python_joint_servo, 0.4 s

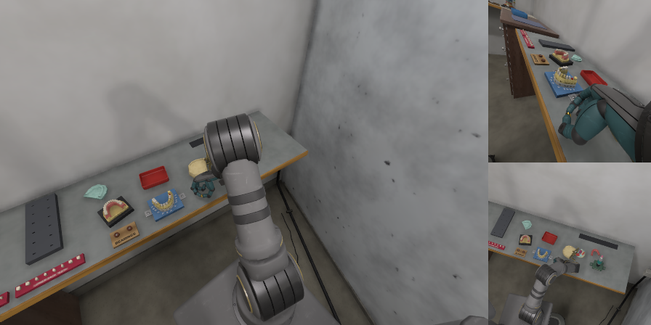R joints 14 35 -17 112 68 60 -102, 431 -47 35, -22 36 -91, 85 53 1, 0, tips 14 29 90, 15 47 92, 5 37 57. Torso joints 536. Base. Head -39 48. Camera 1 109 688, 52 -43 -74, -63 -78 0
arm.servo_j([0.241, 0.606, -0.296, 1.961, 1.188, 1.048, -1.785])
arm.gripper.move(0.000)
arm.move_thumb(0.014, 0.029, 0.090)
arm.move_index(0.015, 0.047, 0.092)
arm.move_middle(0.005, 0.037, 0.057)
torso.move(0.536)
base.move(0.000, 0.000, 0.000)
head.move(-0.682, 0.830)

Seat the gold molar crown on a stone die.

arm.servo_j([0.424, 0.791, -0.199, 1.951, 1.543, 1.210, -1.530])
arm.move_thumb(0.016, 0.033, 0.089)
arm.move_index(0.016, 0.044, 0.090)
arm.move_middle(0.005, 0.037, 0.055)
